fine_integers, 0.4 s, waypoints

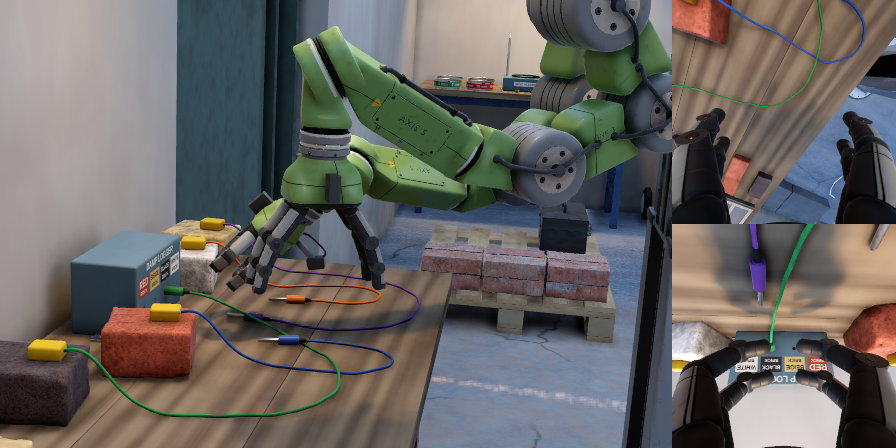R 573 100 79, 72 6 -69, -8 100 0, 24, tips 19 -20 130, 18 20 131, -18 20 130, -18 -19 130. L 382 365 167, 3 -1 -100, -88 -47 -2, 126, tips 18 74 147, 18 -74 147, -18 -74 147, -18 74 147. Base. Camera 168 1551 516, 16 -96 -23, -98 -17 4
57270,9988,7920,-976,23353,354,2435,1884,-2013,13048,1842,2022,13079,-1842,1987,13034,-1842,-1946,13042,38162,36531,16712,-26902,16122,-444,12610,1842,7402,14657,1842,-7409,14653,-1842,-7409,14653,-1842,7409,14653,0,0,0

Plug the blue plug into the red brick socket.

48607,13669,7332,-2116,23822,814,2473,1884,-1979,13110,1842,2006,13059,-1842,1969,13054,-1842,-1987,13034,38344,36577,16622,-26900,16120,-431,12610,1842,7402,14656,1842,-7410,14652,-1842,-7410,14652,-1842,7410,14652,-34,3,2
